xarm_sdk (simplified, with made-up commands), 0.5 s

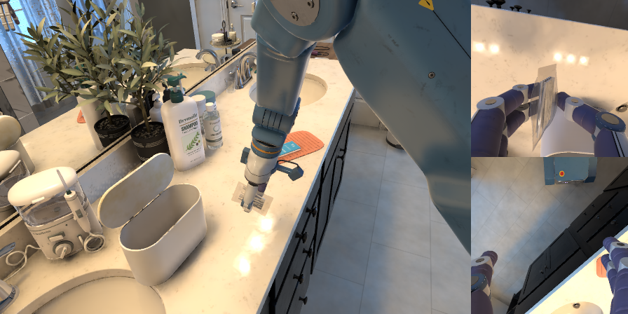R 544 -226 1238, 0 0 -100, 0 100 0, 126, tips 0 -75 146, 12 74 147, -12 74 147. L 499 368 1010, 12 21 -97, -77 64 4, 12, tips 0 15 144, 12 -14 146, -12 -13 145. Camera 19 533 1493, 78 -23 -58, -33 -94 -7
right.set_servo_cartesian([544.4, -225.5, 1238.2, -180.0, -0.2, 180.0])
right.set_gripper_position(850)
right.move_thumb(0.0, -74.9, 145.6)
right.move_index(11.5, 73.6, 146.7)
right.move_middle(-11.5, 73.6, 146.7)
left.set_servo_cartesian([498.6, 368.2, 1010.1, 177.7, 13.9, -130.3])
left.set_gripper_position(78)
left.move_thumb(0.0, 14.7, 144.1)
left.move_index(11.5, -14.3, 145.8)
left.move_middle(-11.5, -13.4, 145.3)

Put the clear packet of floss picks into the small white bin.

right.set_servo_cartesian([545.1, -225.5, 1237.9, -180.0, -0.1, 180.0])
left.set_servo_cartesian([504.9, 422.8, 1058.3, 174.8, 39.3, -125.2])
left.set_gripper_position(2)
left.move_thumb(0.0, 6.7, 141.1)
left.move_index(11.5, -8.5, 143.7)
left.move_middle(-11.5, -8.3, 143.5)
